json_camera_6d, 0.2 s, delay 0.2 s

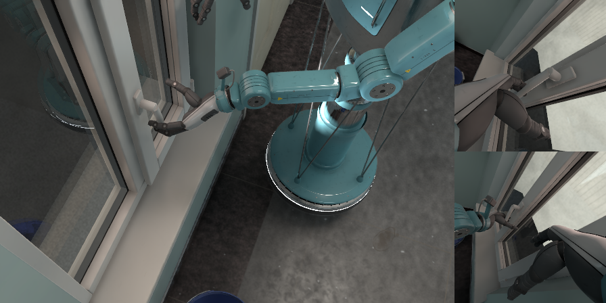R -9 -320 1046, -3 47 88, -92 32 -20, 96, tips 15 -12 123, 21 106 124, 4 106 125. L -153 -116 1086, -88 -37 31, 38 -93 -3, 89, tips 15 2 125, 23 -103 124, 5 -102 125. Camera 1935, 3 -47 -88
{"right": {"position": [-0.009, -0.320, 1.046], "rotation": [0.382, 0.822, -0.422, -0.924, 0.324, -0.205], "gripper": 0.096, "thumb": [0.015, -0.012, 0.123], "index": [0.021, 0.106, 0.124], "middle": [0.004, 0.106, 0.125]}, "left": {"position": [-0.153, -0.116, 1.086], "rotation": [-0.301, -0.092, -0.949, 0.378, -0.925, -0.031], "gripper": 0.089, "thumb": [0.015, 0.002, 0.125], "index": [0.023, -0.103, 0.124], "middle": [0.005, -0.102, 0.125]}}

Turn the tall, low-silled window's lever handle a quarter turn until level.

{"right": {"position": [-0.008, -0.321, 1.046], "rotation": [0.382, 0.822, -0.423, -0.923, 0.323, -0.207], "gripper": 0.096, "thumb": [0.015, -0.012, 0.123], "index": [0.021, 0.106, 0.124], "middle": [0.004, 0.106, 0.125]}, "left": {"position": [-0.146, -0.156, 1.076], "rotation": [-0.358, 0.231, -0.905, 0.293, -0.892, -0.344], "gripper": 0.071, "thumb": [0.015, 0.002, 0.125], "index": [0.020, -0.088, 0.126], "middle": [0.004, -0.090, 0.125]}}
